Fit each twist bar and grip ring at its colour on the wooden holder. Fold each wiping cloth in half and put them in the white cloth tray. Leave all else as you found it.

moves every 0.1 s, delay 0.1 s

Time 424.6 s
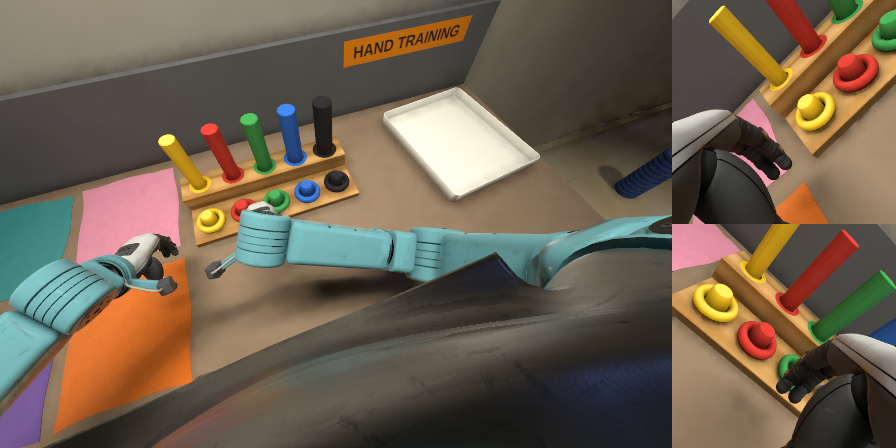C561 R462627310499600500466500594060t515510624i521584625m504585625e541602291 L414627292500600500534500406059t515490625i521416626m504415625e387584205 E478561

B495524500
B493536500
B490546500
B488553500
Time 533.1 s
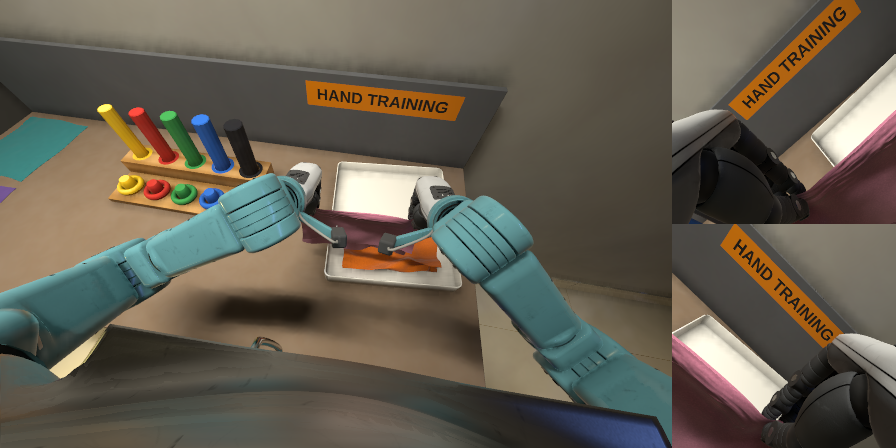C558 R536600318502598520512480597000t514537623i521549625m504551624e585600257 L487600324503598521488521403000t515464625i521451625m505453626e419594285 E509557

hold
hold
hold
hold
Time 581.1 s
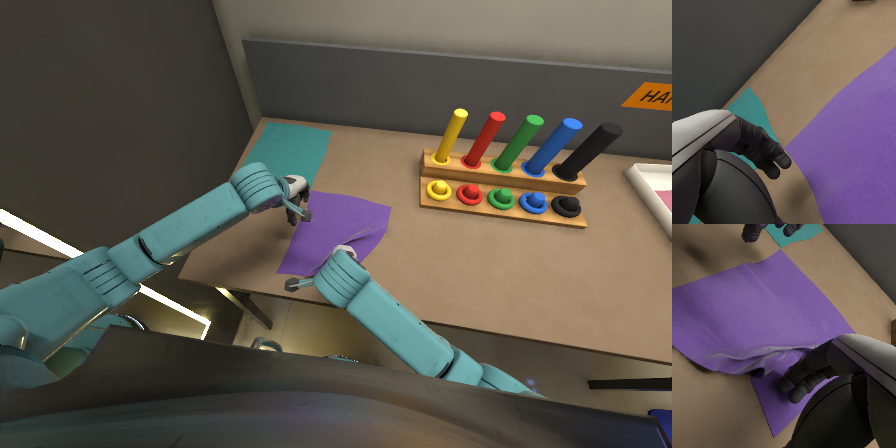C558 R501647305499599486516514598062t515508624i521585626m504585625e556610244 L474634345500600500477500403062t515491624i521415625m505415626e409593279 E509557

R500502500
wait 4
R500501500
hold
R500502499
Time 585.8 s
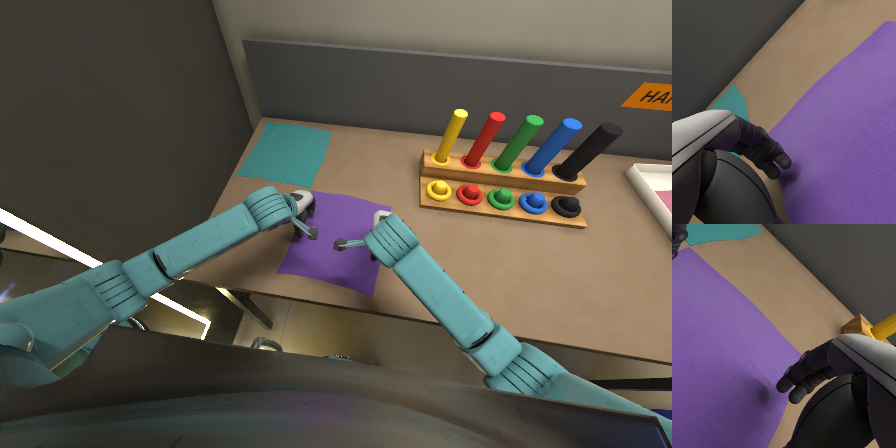C558 R524642328500600499524500597062t515508624i521585626m504585626e568607251 L477646344500600502476502403062t515491624i521415625m505415626e412597276 E509557

R503518509501501500500 L500507500
R501517504 L500505500
R500513502 L500504500
R500507501
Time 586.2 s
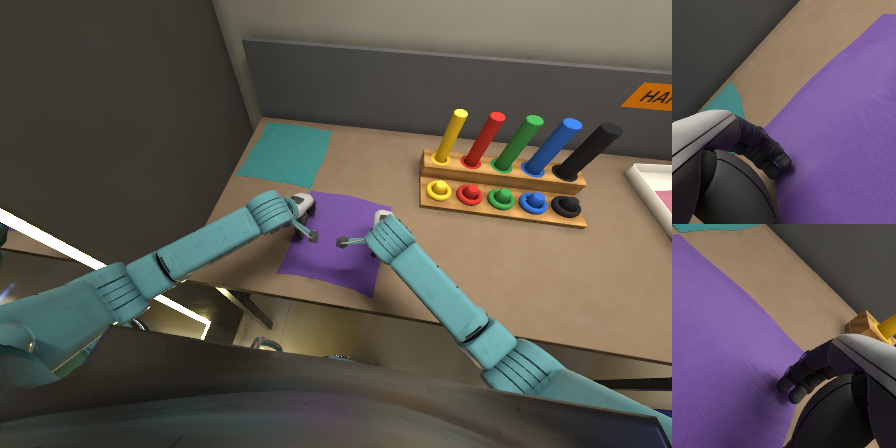C558 R525648332500600501525499597062t515508624i521585626m504585626e567607252 L478649344500600502476502403062t515491624i521415625m505415626e412598275 E509557

hold
hold
hold
R500502500 L500502500
R500503500 L500503500
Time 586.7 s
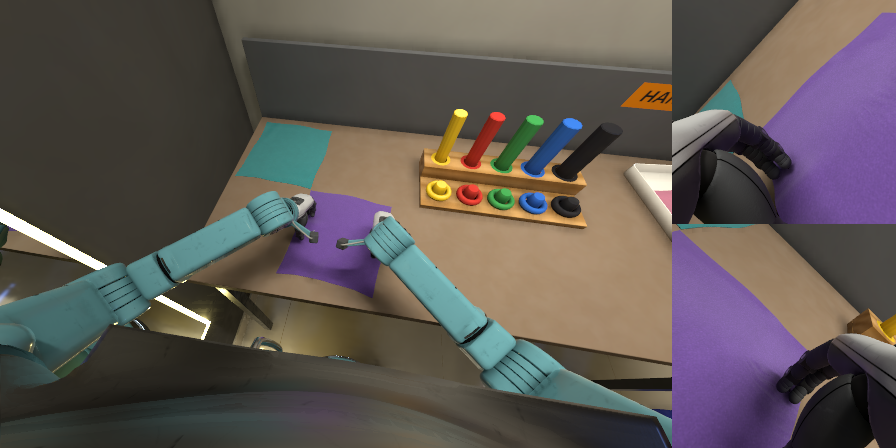C558 R525650332500600501525499597062t515508624i521585626m504585626e567607252 L478649344500600502476502403062t515491624i521415625m505415626e413598275 E509557

R500504500 L500503500
R500505499 L500503500
R500506499500500500500m501500500 L500504500
Rt500501500 L500505500
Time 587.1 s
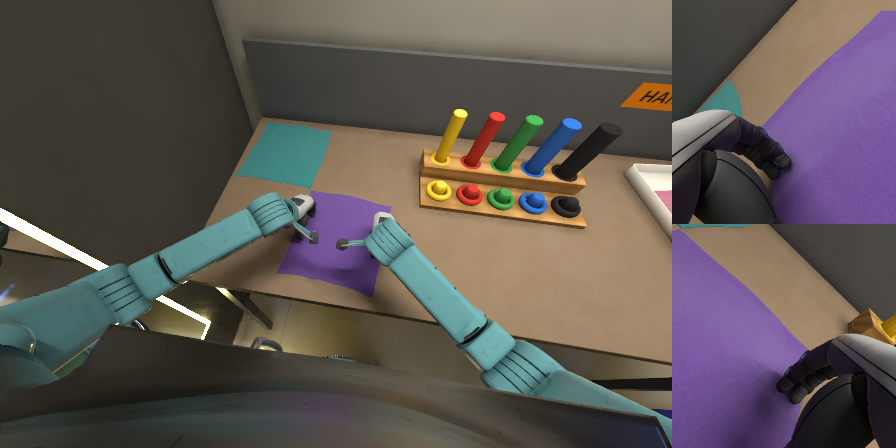C558 R525650332500600502525498597063t515508624i521585626m503585625e567607252 L478650344500600502476502403062t515492624i521415625m505415626e413598275 E509557

R500505499
R500504499 L499504500
Rm501500500
hold
Lm499500500
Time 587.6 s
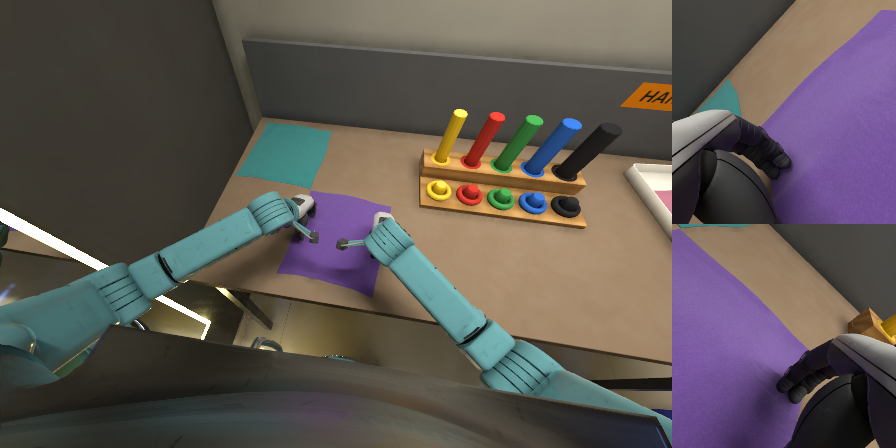C558 R525650332500600501525499597062t515508624i521585626m504585625e567607252 L478650344500600502476502403062t515492624i521415625m504415625e413598275 E509557

hold
Rt501501501
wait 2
Rt501501500
Rt501500500 Lt501500500
Rt501504500i500497500m500498500
Rt501511500i500492500m500496500 Lt501497500i500503500m500503500
R500504498t502522498i499486499m500492499 L499503498t500491500i500508500m500508500
R500504498t503534493i499480497m500488498 L499503497t500487500i500512500m500512500
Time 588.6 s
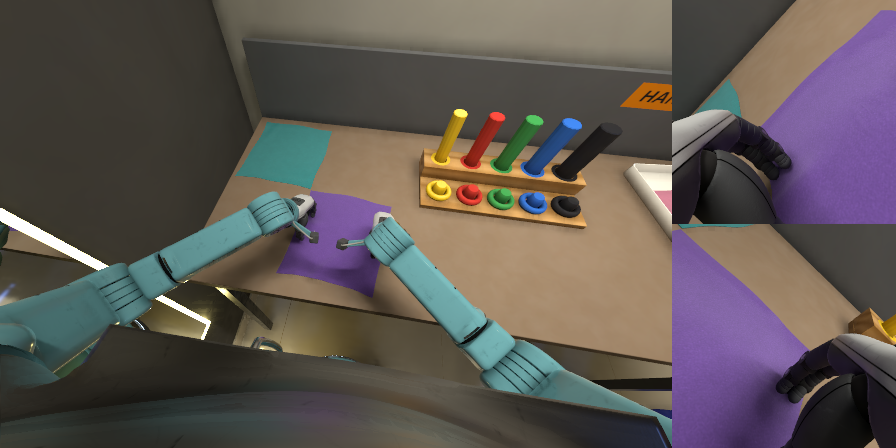C558 R525650332500600501525499597060t515509625i521582626m505585625e567607252 L478650344500600502476502403061t515492624i521415625m504415625e413598275 E509557

R500504498t503535492i499481496m500487498 L499504497t500488500i500512500m500512500
R501503499t503530491i500483496m500486498 L499504498t501501500i500505500m500506500
R500502497t501517494i500487496m500487498 L498504498t501499500m500501500
R499502497t500505499i500493499m500489499 L498503498t502486498i500508498m500504498
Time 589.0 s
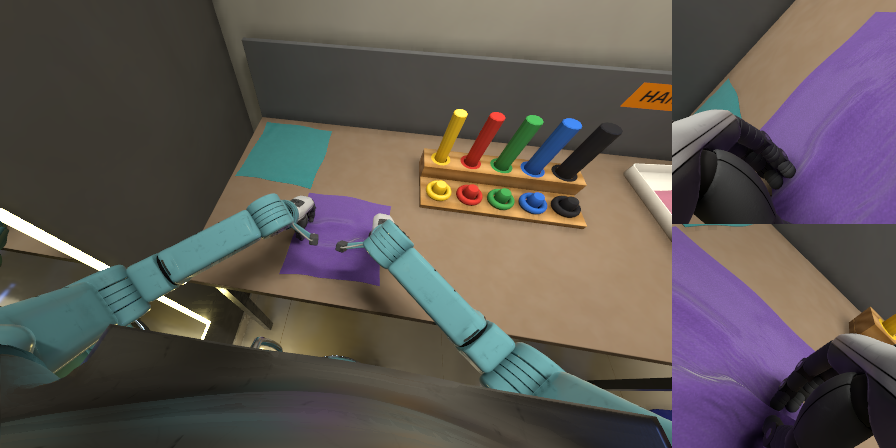C558 R525651331500600501525499597007t517543618i520560622m505571623e567608251 L478650343500600502476502403045t514487625i521427625m504427626e412598274 E509557

R499502497t499499502i500497500m500494500 L498503497t502474495i499516496m501508497
R499503497t499495504i500498501m500499502 L498503497t503466491i499521494m501512496
R499503497t499494504i500499501m500500502 L499503497t503471492i499517495m500511498
R499503496t499494503i500500502 L499502497t501486496i500509498m500508499
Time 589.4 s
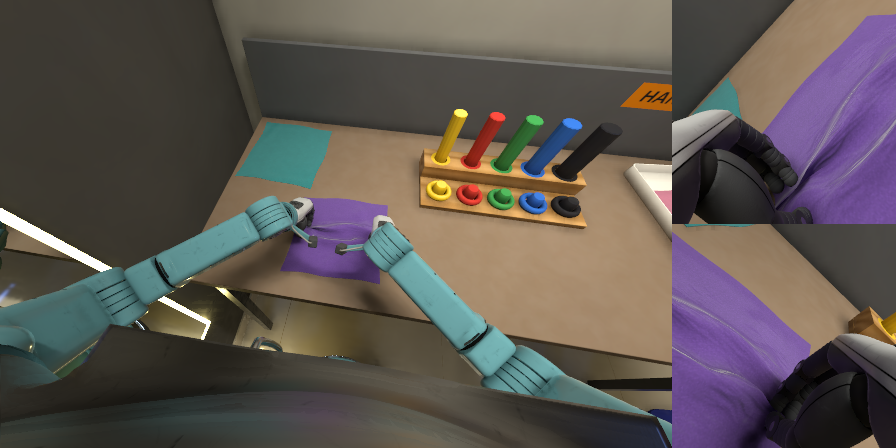C558 R525651330500600502525498597002t517542620i520558623m505561623e567608250 L477651342500600502476502403013t516466621i520441622m504434623e412598274 E509557

R499504495t499495502m499499501 L499502497t500499501i500504500m500504501
R499505495i501500501 L498503497t500503502i500503501
R499505496t499496501 L499504497t499505502i500502501m500501501
Lt499505502i500501501m500501501
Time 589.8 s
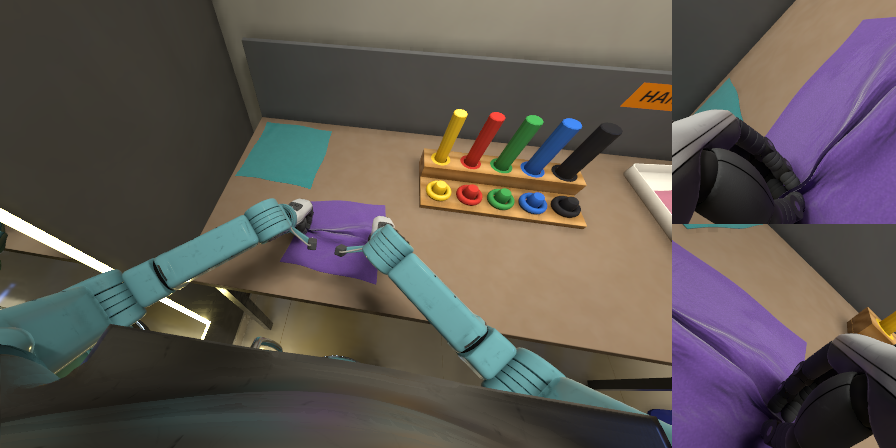C558 R524650329500600503525498597008t516538623i520560625m504562624e567608249 L477651341501600503476503403002t516460620i520444622m504441623e411599273 E509557

R499505497t499496501i500499500m500499501 Lt500504501i501499501
Lt500503501i501498501m500500501
Ri500499500 Lt500504501
Lt500504502i500498501
Rt500497501 Lt500505502
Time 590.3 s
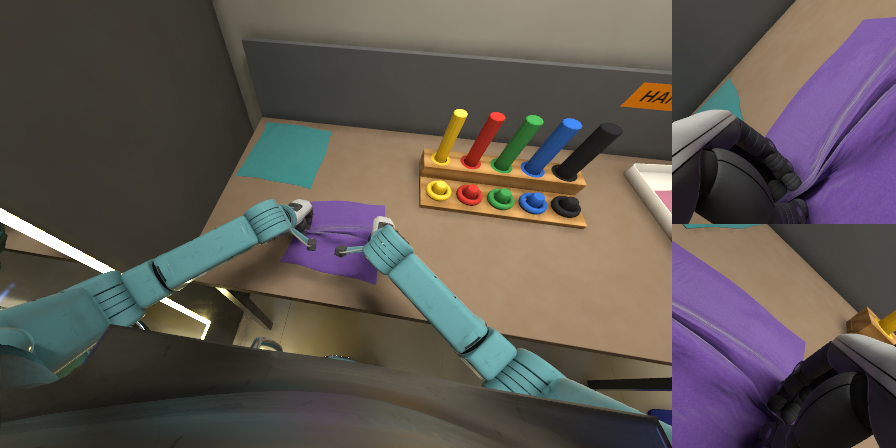C558 R524650329500600503525497597010t515536623i521561625m504561625e567608249 L477651341501600503476503403008t516466622i521444624m504442624e411599272 E509557

Ri500500499 Li500498501m500499501
Rt500493501i500503500m500503500 Lt500510502i500492502m500493502
Rt500487501i500510500m500510500 Lt500519502i500481502m500484502
Rt500483501i500514500m500514500 Lt500524502i500474501m500478501
Rt500482502i500514501m500514501 Lt500524501i500475500m500481500
Rt500482502i500512501m501511501 Lt500523500i500480499m500481499
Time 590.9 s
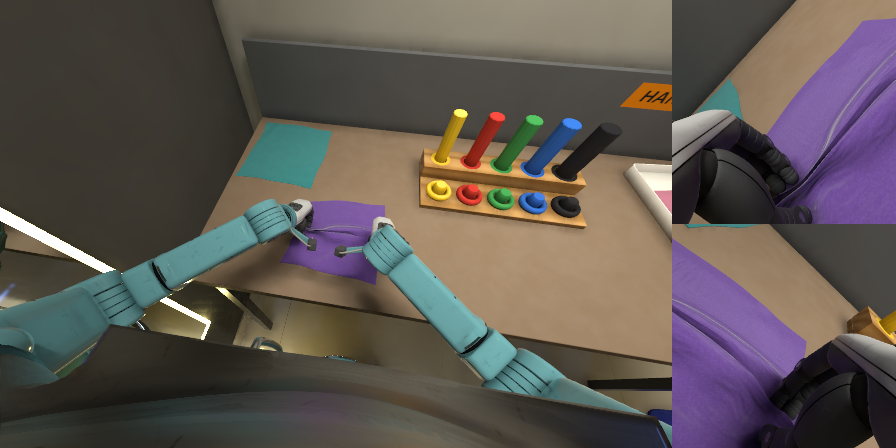C558 R524651329500600502525498597020t516532623i521567625m504567624e567608249 L477650341501600503476503403028t515474623i521430625m504430625e411599273 E509557

Rt500482502i500508501m501509501 Lt500523500i500492500m500486499
Rt500481501i500507500 Lt500522500i500499500m500495500
Rt499482501 Lt500520500i500503501m500502501
Rt499482501i500502500m500503501 Lt500510500i500501500m500500501
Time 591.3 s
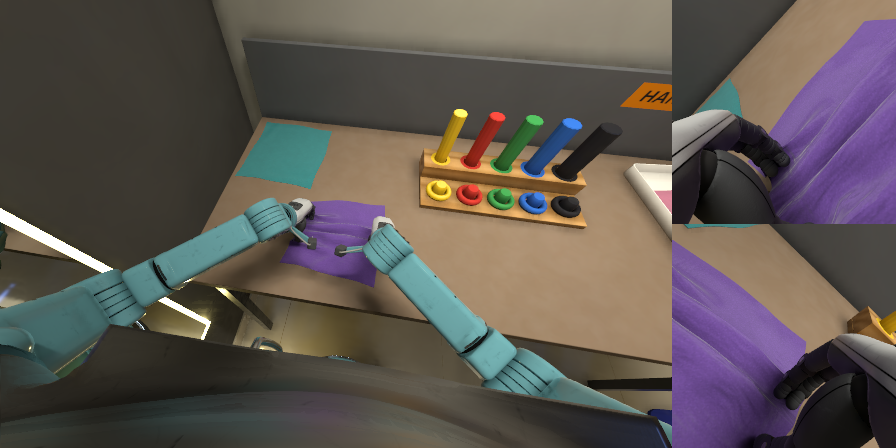C558 R524650329500600502525498597039t516524623i521578626m505577625e567608249 L477650341501600503476503403060t515487624i521413625m504411624e411598273 E509557

Rt500491502i500501500 L499505497t500495500i500504500m500501500
R499504497t500503501i500495500m500499500 L499504497t501484499i500508500m500503500
Rt501512499i500490499m500496500 L499503498t501476497i500514499m500507499
R499503498t501518496i500486498m500493499 L499502499t501481498i500510499
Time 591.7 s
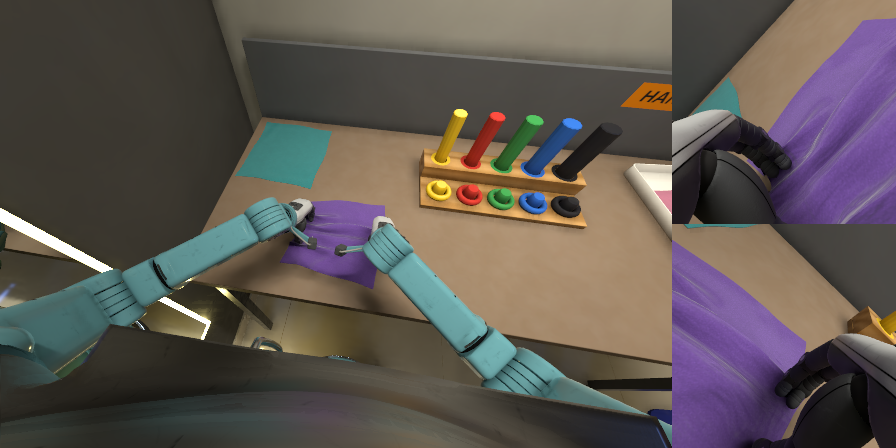C558 R524650329500600502525498597041t515522624i521579625m505578625e567608249 L477650341500600502476502403057t515488624i521417625m504413625e411598273 E509557

Rt501514497i500491499 Lt501488499m500506500
R500502500t500506499i500497500m500494499 Lt500499500i500503500m500505500
Rt499482503i500508501m499500501 Lt500503501i500501500
Ri500508501m499502501
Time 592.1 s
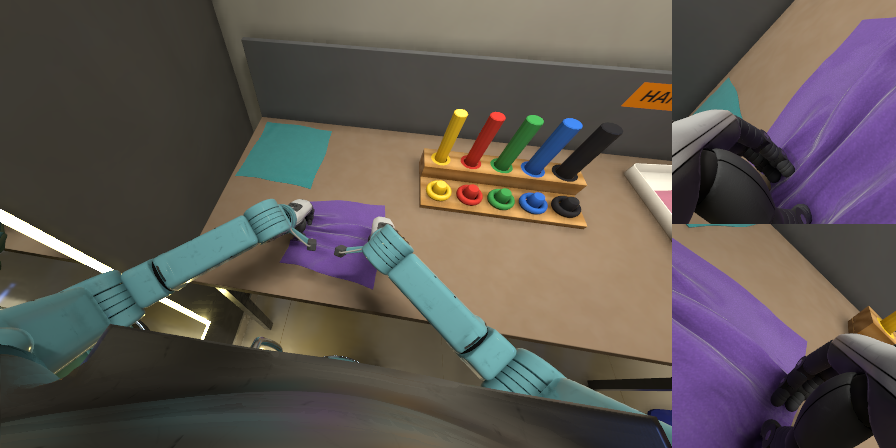C558 R524650328500600502525498597018t516537621i521567624m505574624e567608249 L477650340500600502476502403032t516470622i521427624m504420625e411598272 E509557

Ri500508501 L500501500t499504501m500502500
Rt500490501i500503501 Li500499500
R500503499t500491501m500502501 Lt499505502i500499501
Rt500491501i500499500m500502501
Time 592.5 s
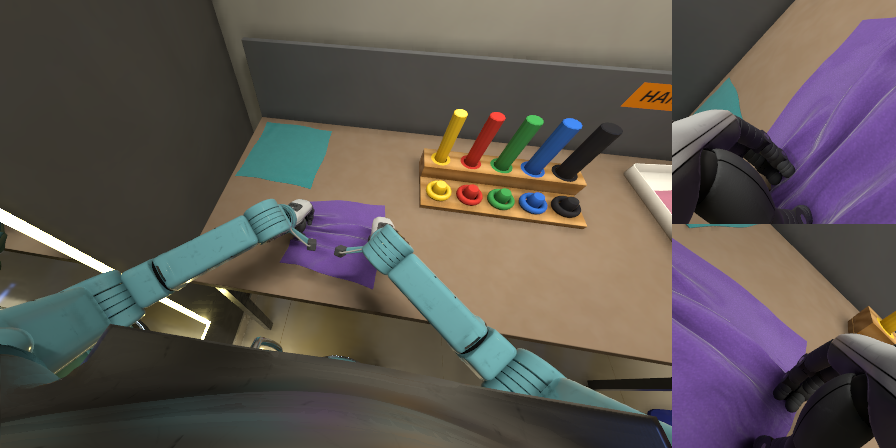C558 R524650328500600502525498597037t515523624i521576626m504574625e567608249 L477650340500600502476502403031t516471623i521427625m504423625e411598272 E509557

R500502499t500490501m500503501
Lm500501501
Rt499491501 Li500501500m500502501
Rt499491501 Lt499504501
hold
Lt500503501i500501500
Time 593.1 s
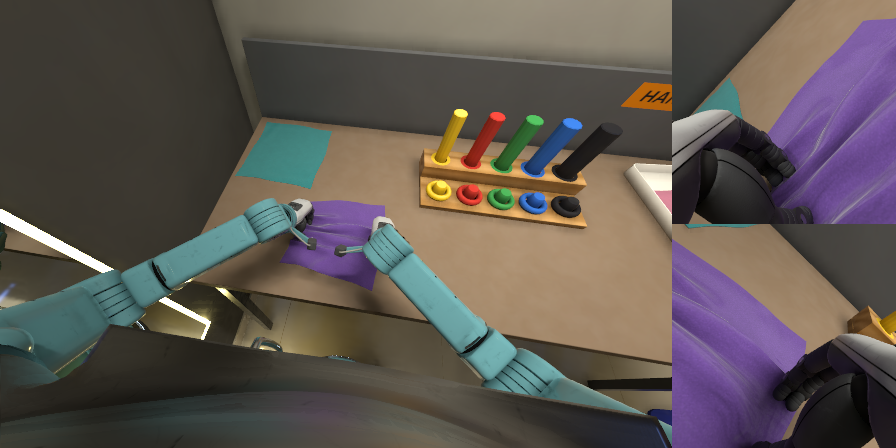C558 R524650328500600502525499597042t515518624i521575626m504576626e567608249 L477650341501600502476502403030t516471624i521427625m504424626e411598273 E509557

hold
Lm500502500
Li500501500
Rm500501500
R499502498 Lt499502501
Rt500496501i500499500m501500500 L499501499t500501500i500502500m500502500
R499499499t500503499i500497499m500498499 L499500499t500496499i500505499m500503499
R500495499t501509499i500494499m500496499 L500498499t500496499i500505499m500504499
R500490501t501512498i500493499m500495499 L500494500t500498499i500503499m500502499
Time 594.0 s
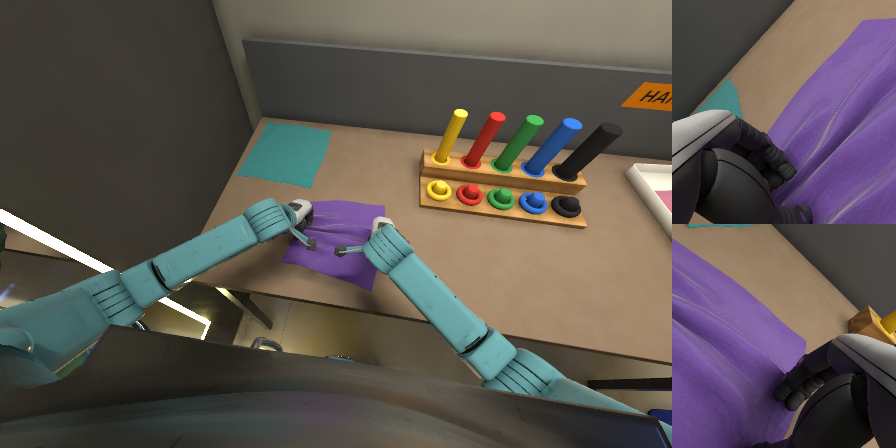C558 R524650328500600501525499597040t515519624i521573625m504575625e567608249 L477650340500600502476502403025t516469624i521431625m505428625e411598272 E509557

R500487503t500499500i500502500m500500501 L500491501t499500500
R500489508500499500500i500505501m500502501 L500490501t499508501i500498501m500501501
R501495507i500505501 L500494501
Rm500501500
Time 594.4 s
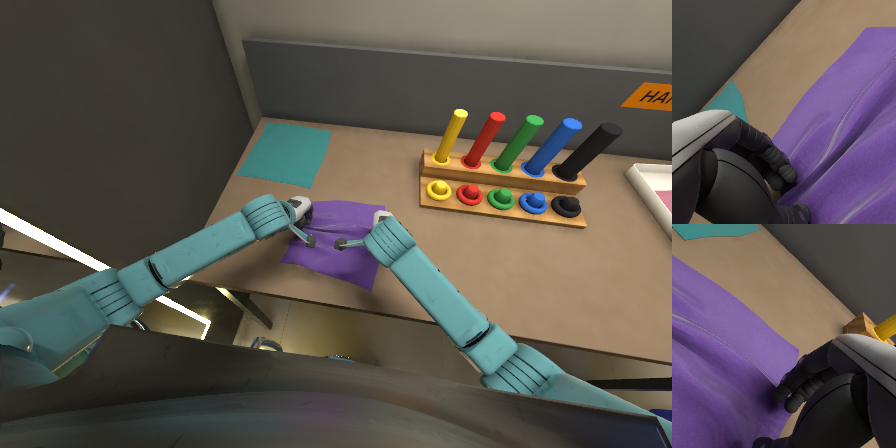C558 R524645330500600501524499597037t515521624i521573625m504574626e567608250 L477647340500600502476502403026t515471624i521432625m505429625e410598273 E509557

R500500500
Rt500499500
R500500501t500497500i500503500m500503500 L500496499
R501500503 L499491497
R501500505500499500500 L499490491498499500500
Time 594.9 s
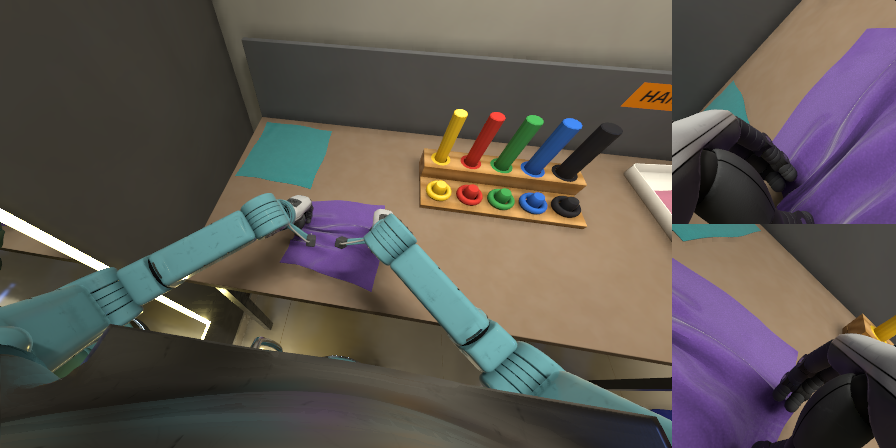C558 R524645330500600501524499597041t515519624i521575626m504575626e567607251 L477646340500600502476502403030t515475624i521431626m505430626e410598273 E509557

R501500506500498500500 L498494483496498501500
R501500506 L498498478495497501500
R501500507500499500500 L497499476495497501500
R500501506 L497499476495497501500
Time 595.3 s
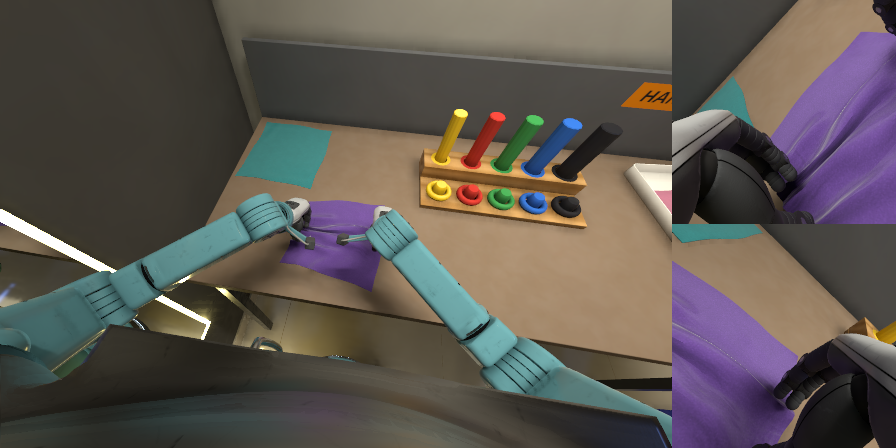C558 R525645333500600501522499597045t515517624i521577626m504577626e567607253 L476643334500600498478498402030t515475624i521431626m505430626e409598271 E509557

R500504505500499500500 L498500476495497502500
R501506502 L498501477495497502500
R500506501 L498502476495498501500
R500506500 L498506481496498501500
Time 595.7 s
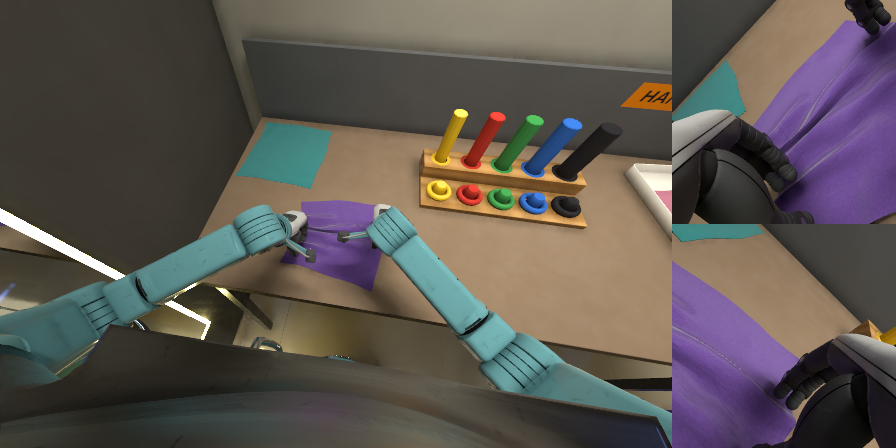C558 R525646335500600501521499598045t515517624i521577626m504577626e567606254 L475643323498600491483490402030t515475624i521431626m505430626e408599268 E509557

R500506499 L499512487497499501500
R500505499 L500514493
R500504500 L500512496
L500507499
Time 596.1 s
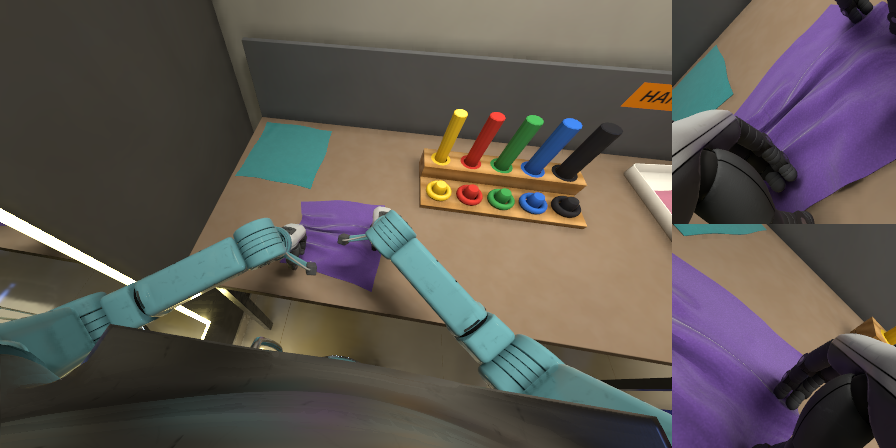C558 R525649335500600501521499598045t515517624i521577626m504577626e567607253 L475647317498599486484486402030t515475624i521431626m505430626e407600264 E509557

hold
hold
L500500500
R500501500
R500502500 L500501500
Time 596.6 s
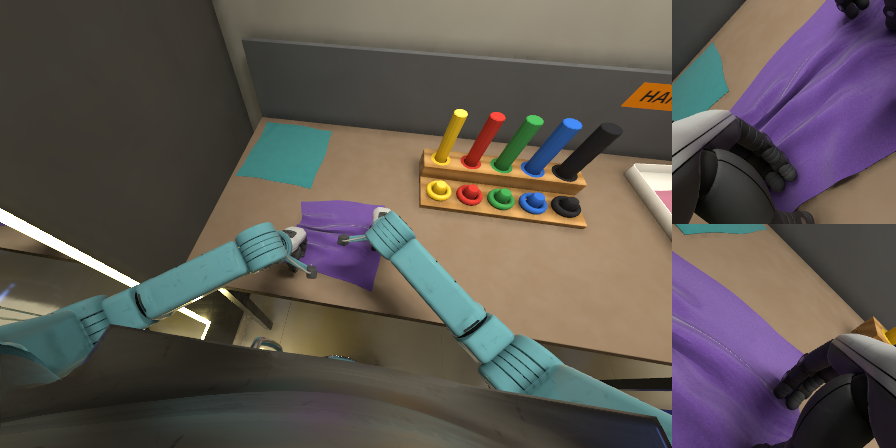C558 R525649335500600501521499598045t515517624i521577626m504577626e566607253 L475649317498599486484486402030t515475624i521431626m505430626e407601263 E509557

L500502500
R500502500
R500502500 L500501500
R500502500 L499502500
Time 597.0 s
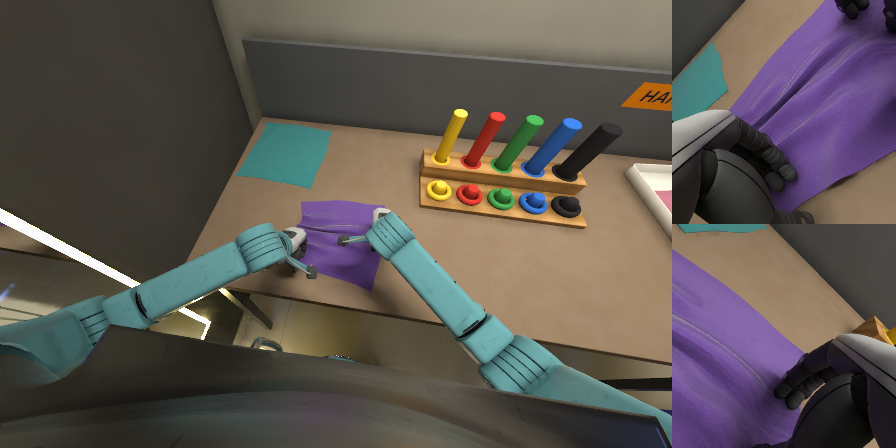C558 R525650335500600501521499598045t515517624i521577626m504577626e566607253 L475649317498599486484486402030t515475624i521431626m505430626e407601263 E509557

R500502499
R500503499 L499502499
L499502498
R500502500t500499501 L499502496m499500499
L498502494
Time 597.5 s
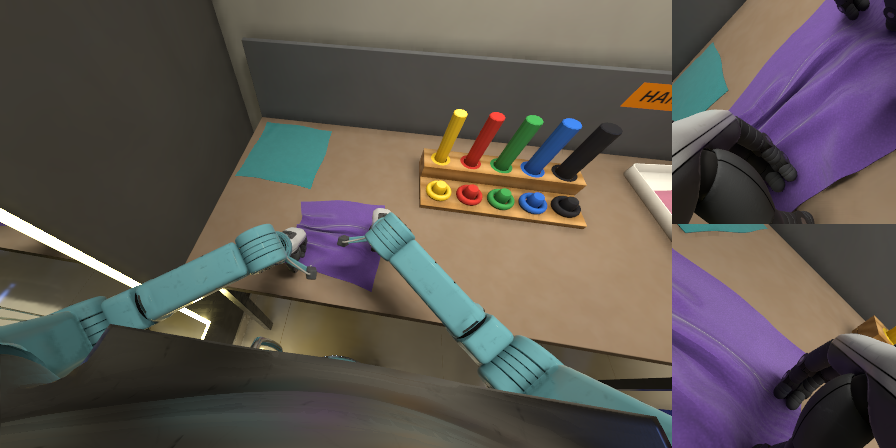C558 R525650335500600501521499598045t515517624i521577626m504577625e566607253 L474649317498599487484487402030t515475624i521430626m505430626e407601263 E509557

L498502491
R500502499t500499500m500501500 L497502490
L497501490499500500500i501503499
L497501490i501504499
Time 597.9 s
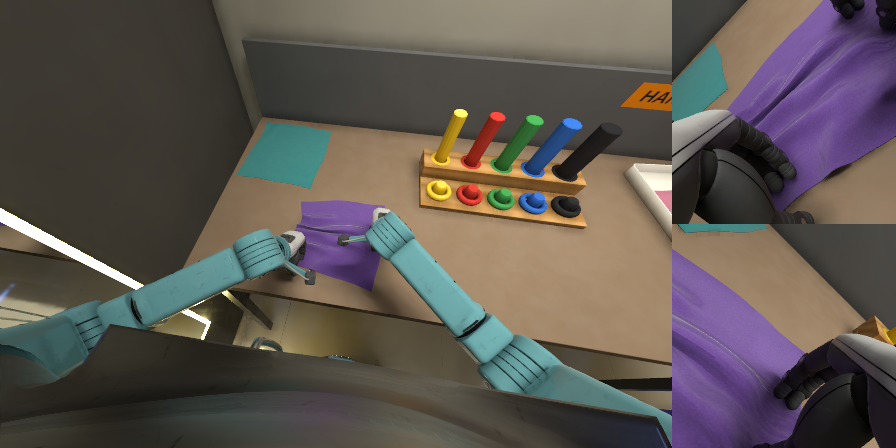C558 R525650335500600501521499598045t515517625i521577626m504577625e566607253 L474649314498599487484487402031t515476624i521428626m504430625e406601261 E509557

R500501499 L498501491
L498500492
Rt501498500 L498500493i499502500m501500501
R500502500 L499500494
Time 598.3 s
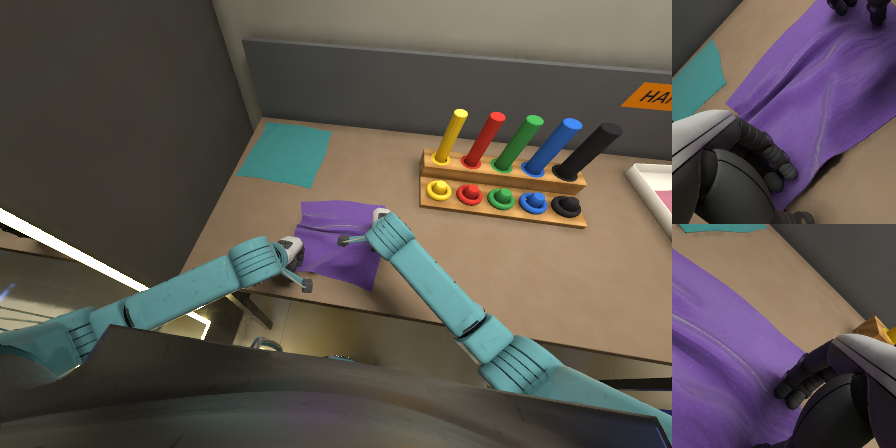C558 R525650335500600501521499598045t515517624i521577626m504578625e566607253 L473649310498599486484486402030t515476624i522431625m504430625e404601259 E509557

L499501496i499500500
Rt501497500 Li500499500
L500501499i500498500
hold
Lm499501499
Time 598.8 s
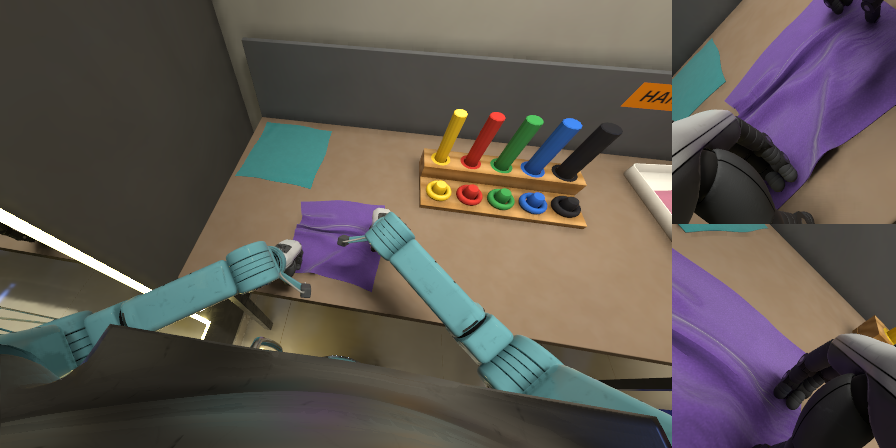C558 R525650335500600501521499598046t515517624i521577626m504577625e566607253 L473649309498599487484487402030t515476624i521432625m505430626e404601258 E509557

Rt500499500i500499500m500499500
Rt500504500i500495500m500495500
hold
Rt500504500i500495500m500495500
Rt500505500i500494500m500495500
Ri500494500m500495500
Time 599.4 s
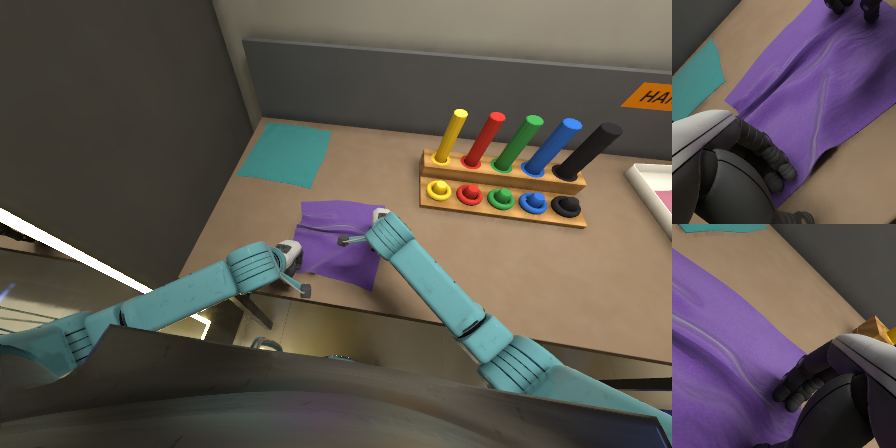C558 R525650335500600501521499598041t515518624i521572626m504574625e566607253 L473649308498599487484486402030t515476624i521430625m504431625e404601258 E509557

Ri500494500m500495500 Li500500501m500500501
Rt500506500i500494500m500495500
Ri500494500m500495500
Rt501501500i500494500m500495500 Li501500500
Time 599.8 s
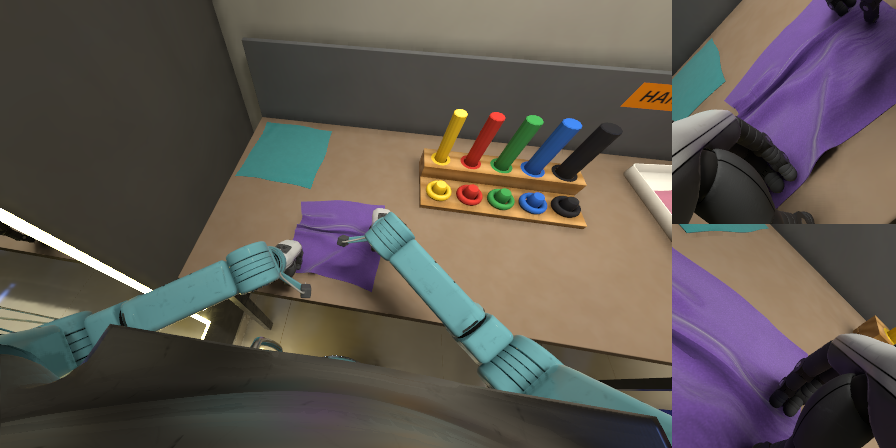C558 R525650335500600501521499598033t514519625i521565626m504569625e566607253 L473649308498599487484486402030t515476624i521431626m504431625e404601258 E509557

Ri500494500m500494500
R501501501i500493500m500494500
Ri500493500m500494500
Ri500492499m500494500 Lm501499500
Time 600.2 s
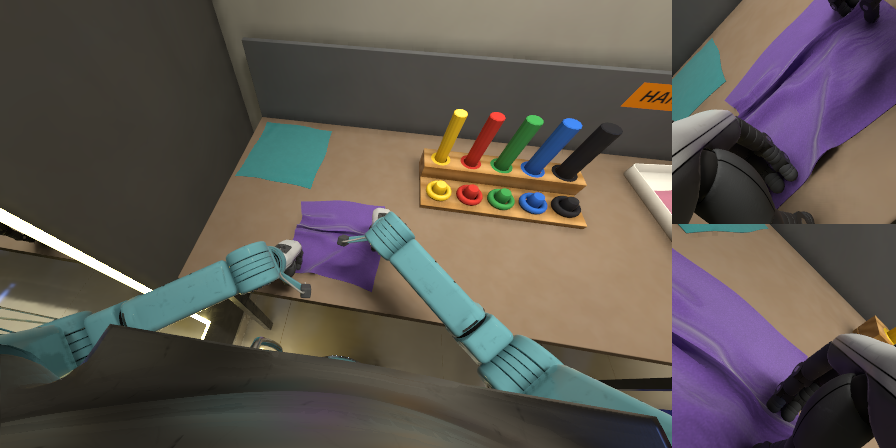C558 R525650335500600501521499598028t515518625i521560626m504562626e566607253 L473649308498599487485486402030t515476624i521431626m504431626e404601258 E509557

R500502499t500501500i500492499m500494500
Ri500492499m500494500
R500502499i500494499m500494500
R500503499i500495498m500493499
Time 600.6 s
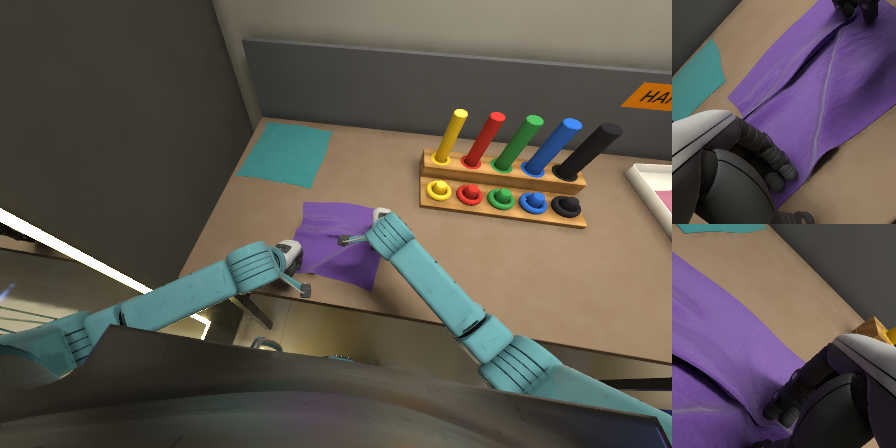C558 R525650335500600501521499598020t515519625i521552626m504557626e566607253 L473649308498599487485486402030t515476624i521431626m504431625e404601258 E509557

Rm500493499
Rt500507500m500498499
R500502499t500511498i499497499m500499498 Li500499500
Rt501514497i499495498m500499498 Lm499500500
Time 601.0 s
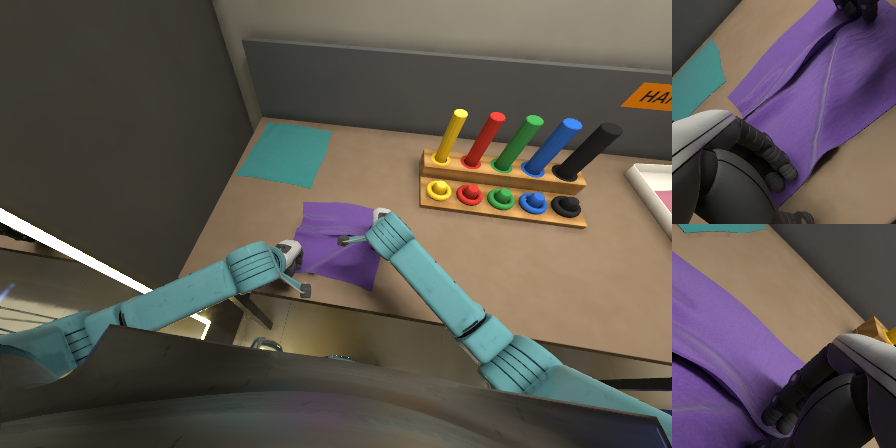C558 R525650335500600501521499598013t515520625i521546624m504550625e566607253 L473649308498599487485486402030t515476624i521431626m505431625e404601258 E509557

Rt501513498i499494498m500497499
Li499500500
hold
Rt500508498m500498500
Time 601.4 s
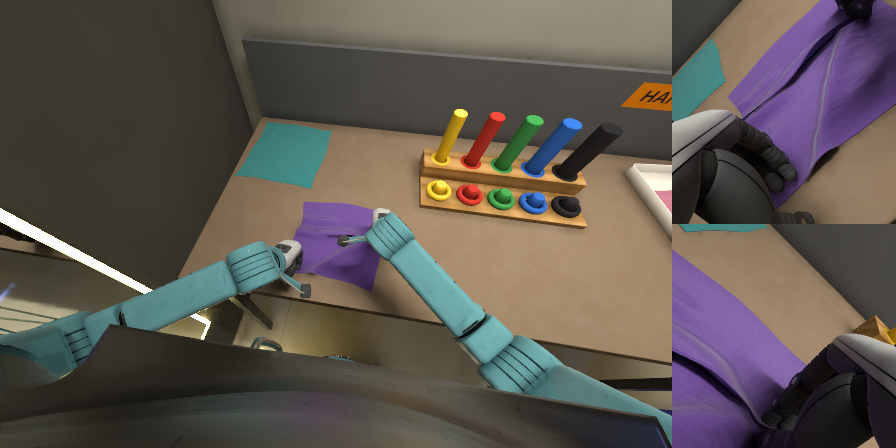C558 R525650335500600501521499598002t516529624i521544623m504548624e566607253 L473649308498599487484486402030t515476624i521431625m504431625e404601258 E509557

R500502500m500498500 Lm501500500
hold
Rm500498500 Li501500500
Rt500508499
hold
R500503499
Rt501509498m501497500
Rm501497499
R500502499
